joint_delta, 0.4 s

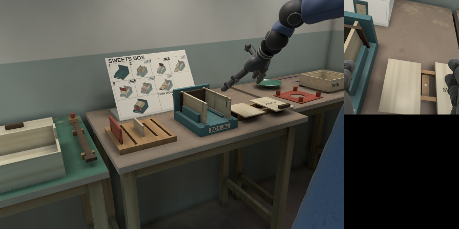R joints 133 55 -137 111 -47 -15 -136, 893 -415 159, 67 -2 -74, 6 -100 8, 152, tips 0 -92 176, 15 91 178, -15 91 178. Torso joints 544. Base. Camera -26 364 467, 84 -40 -35, -45 -89 -4

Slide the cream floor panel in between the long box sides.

R377567598515512410424500t500500500i500500500m500499500 B500500500
